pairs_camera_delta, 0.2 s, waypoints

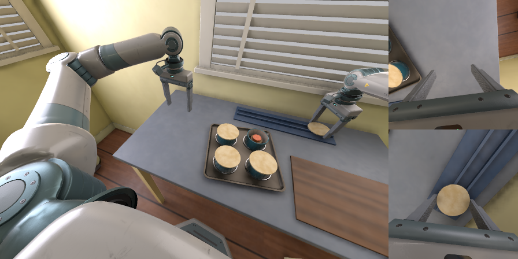R 627 -6 648, 12 67 74, -5 -74 67, 91. L -72 -115 617, 1 68 74, -89 -33 31, 103. Base. Camera 502, 0 -68 -73

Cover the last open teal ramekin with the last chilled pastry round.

R: position x=-5 y=-14 z=-17 grip=-1 | L: position x=+0 y=+0 z=+0 | base forward=+0 left=+0 turn_left=+0.0
